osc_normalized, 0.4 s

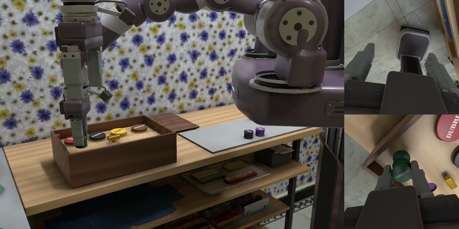R 578 -40 125, 0 0 -100, 14 -99 0, 34. L 441 216 339, 0 0 -100, 0 -100 0, 94. Camera 176 853 484, 14 -95 -29, -99 -14 -1

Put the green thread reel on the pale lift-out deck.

[0.006, 0.004, -0.081, 0.000, 0.000, 0.000, 0.54, 0.000, 0.000, 0.000, 0.000, 0.000, 0.000, -1.00]
